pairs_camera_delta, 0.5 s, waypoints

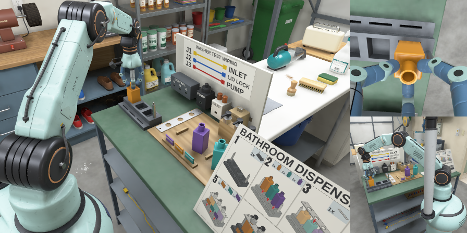R -192 -149 1146, -2 83 56, -20 -56 81, 28, tips 0 -23 146, 20 10 146, -18 10 145. Base. Camera 679, 1 -81 -59

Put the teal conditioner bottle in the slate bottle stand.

position x=+1 y=-13 z=-11 grip=+11 thumb thumb_x=+0 thumb_y=-4 thumb_z=+0 index index_x=+5 index_y=+3 index_z=+0 middle middle_x=-5 middle_y=+3 middle_z=+0 | base forward=+0 left=+1 turn_left=+0.0
